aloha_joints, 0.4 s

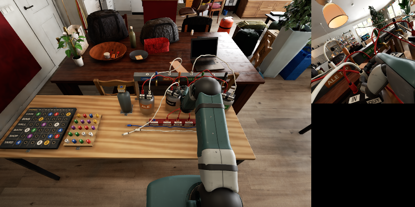R joints 3 64 93 -53 78, 786 -4 239, 78 55 -31, 58 -82 1, 2, tips 16 35 105, 18 58 108, 6 45 63. Torso joints 801. Base. Camera 18 172 949, 65 -1 -76, -1 -100 0
[0.055, 1.118, 1.617, -0.926, 1.367, 0.02, 0.016, 0.035, 0.105, 0.018, 0.058, 0.108, 0.006, 0.045, 0.063, 0.801, 0.000, 0.000, 0.000]

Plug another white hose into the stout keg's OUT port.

[0.051, 1.157, 1.588, -0.934, 1.387, 0.00, 0.021, 0.059, 0.090, 0.024, 0.034, 0.090, 0.006, 0.045, 0.063, 0.801, 0.000, 0.000, 0.000]
